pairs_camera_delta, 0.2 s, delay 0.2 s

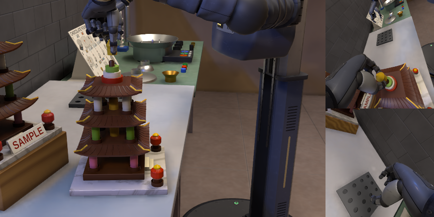R -198 -269 1588, 0 94 34, -92 13 -37, 35, tips 16 12 125, 15 81 126, 6 43 74, -10 40 66, -21 39 59. L -124 -149 1023, 9 93 37, 35 32 -88, 9, tips 15 -30 125, 15 -63 126, 7 -45 65, -10 -42 57, -21 -41 52. Base. Camera 540, 0 -94 -34

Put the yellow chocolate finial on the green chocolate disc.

R: position x=+0 y=+0 z=+0 grip=+1 thumb thumb_x=+0 thumb_y=+0 thumb_z=+0 index index_x=+0 index_y=+0 index_z=+0 middle middle_x=+0 middle_y=+0 middle_z=+0 ring ring_x=+0 ring_y=+0 ring_z=+0 little little_x=+0 little_y=+0 little_z=+0 | L: position x=-1 y=+5 z=-2 rotation rx=-0.2 ry=+0.0 rz=-0.1 grip=-9 thumb thumb_x=+0 thumb_y=-8 thumb_z=-2 index index_x=+1 index_y=+8 index_z=-2 middle middle_x=+0 middle_y=+0 middle_z=+0 ring ring_x=+0 ring_y=+0 ring_z=+0 little little_x=+1 little_y=+1 little_z=+1
